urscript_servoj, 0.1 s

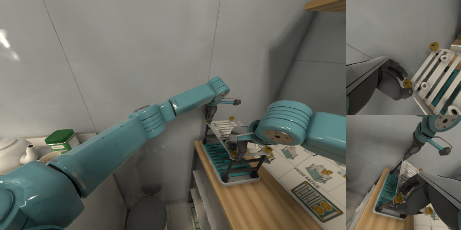R joints 113 16 -92 96 68 -71 61, 559 28 187, 0 -1 -100, 91 40 0, 34, tips 15 22 124, 24 71 126, 7 71 126. L joints 98 14 -66 53 39 -88 60, 730 183 187, 0 0 -100, -89 -46 0, 34, tips 15 -23 124, 24 -72 126, 6 -71 125. Torso joints 209. Base. Head 34 29. Camera 186 50 508, 73 48 -49, 55 -83 0
servoj([1.9654, 0.2754, -1.5993, 1.6713, 1.1785, -1.2373, 1.0699]) # right
rq_move(165) # right
set_thumb([0.015, 0.022, 0.124]) # right
set_index([0.024, 0.071, 0.126]) # right
set_middle([0.007, 0.071, 0.126]) # right
servoj([1.7141, 0.2361, -1.1441, 0.9277, 0.6867, -1.5363, 1.0425]) # left
rq_move(165) # left
set_thumb([0.015, -0.023, 0.124]) # left
set_index([0.024, -0.072, 0.126]) # left
set_middle([0.006, -0.071, 0.125]) # left
set_torso([0.209])
set_base([0.000, 0.000, 0.0000])
set_head([0.5882, 0.5112])

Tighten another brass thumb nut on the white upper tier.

servoj([1.9221, 0.3383, -1.5543, 1.6279, 1.3377, -1.0789, 0.6069]) # right
rq_move(164) # right
set_index([0.024, 0.071, 0.125]) # right
set_middle([0.007, 0.072, 0.126]) # right
servoj([1.7594, 0.0842, -1.1623, 0.6946, 0.5918, -1.6411, 1.2791]) # left
rq_move(167) # left
set_thumb([0.015, -0.022, 0.125]) # left
set_base([0.000, 0.000, -0.0002])
